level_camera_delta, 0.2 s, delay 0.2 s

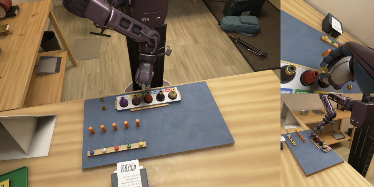R -3 593 457, -1 100 -2, -25 -3 -97, 10, tips 12 27 105, 21 50 106, 5 50 105, -8 35 48, -18 35 43. Base. Camera 719, -5 81 59, 100 6 0

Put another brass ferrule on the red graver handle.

R501508499500500500490t502512497i498493498m500496498r500500500l500500500 B500500500
